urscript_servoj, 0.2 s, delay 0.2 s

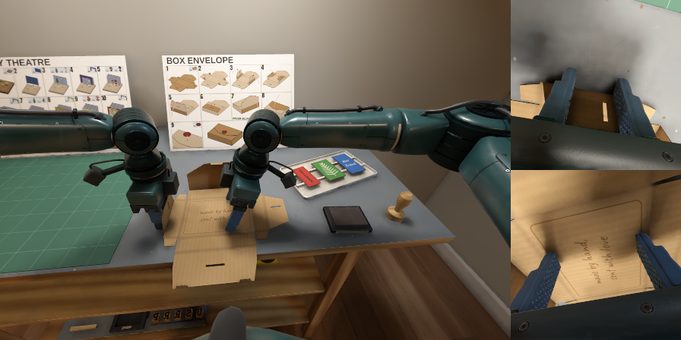R joints 95 25 -95 102 98 -67 -14, 427 14 16, 0 33 -94, -100 1 0, 80. L joints 111 39 -113 109 101 -79 -25, 430 165 14, 1 6 -100, 100 -1 1, 40. Torso joints 253. Base. Head -6 38. Camera 114 -9 373, 78 -8 -62, -10 -99 0
servoj([1.6579, 0.4364, -1.6632, 1.7781, 1.7180, -1.1696, -0.2439]) # right
rq_move(70) # right
servoj([1.9391, 0.6767, -1.9809, 1.9033, 1.7555, -1.3739, -0.4339]) # left
rq_move(161) # left
set_torso([0.253])
set_base([0.000, 0.000, 0.0000])
set_head([-0.1049, 0.6640])

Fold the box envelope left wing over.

servoj([1.6464, 0.4312, -1.6752, 1.7742, 1.7049, -1.1608, -0.2466]) # right
servoj([1.9401, 0.6752, -1.9289, 1.8901, 1.8081, -1.3608, -0.4468]) # left
set_base([0.000, 0.000, 0.0001])
